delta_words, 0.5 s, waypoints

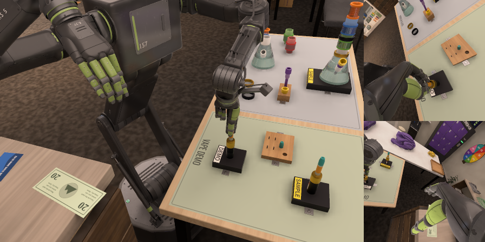R -184 310 526, 0 100 0, 72 0 -70, 96, tips 15 -12 123, 21 106 124, 4 106 125, -13 107 122, -28 104 102. L 116 599 681, -6 96 -26, -20 -27 -94, 4, tips 15 -35 125, 23 -57 126, 6 -51 125, -10 -43 56, -22 -42 51. Base. Camera 738, -4 63 78, 100 7 0

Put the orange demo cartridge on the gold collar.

R right 0 tipaway 0 L down 1 near 2 tipnear 1 ccw 21 open 9t500505500i500494500m500493500r500500500l501501501 B500500500
